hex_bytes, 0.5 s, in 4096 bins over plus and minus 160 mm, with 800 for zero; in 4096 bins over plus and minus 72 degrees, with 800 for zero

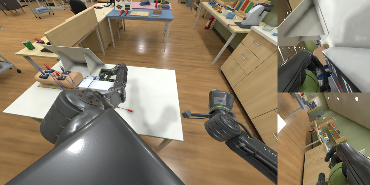R 362 399 251, 55 78 30, 20 -48 85, 18, tips 17 24 107, 17 70 107, 6 44 74, -10 41 65, -21 39 60. L -320 574 571, -68 42 -61, 66 -1 -75, 2, tips 18 -33 107, 19 -54 110, 7 -45 62, -10 -43 56, -22 -42 51. Base. Head 45 52. Camera 650, 0 79 62, 100 0 0

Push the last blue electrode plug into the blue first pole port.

7FE7FD7FC800800800CE7800800800800800800800800800800800800800800800827815818800800800FF07FF7E67E680D81A7DA800800800800800800800800800800800800800800
